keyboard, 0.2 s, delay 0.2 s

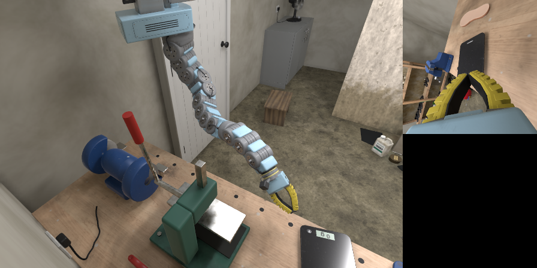R 273 742 444, 46 56 -69, -81 59 -6, 0. Base. Camera 867, -4 64 77, 100 7 0

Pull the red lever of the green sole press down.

> r15
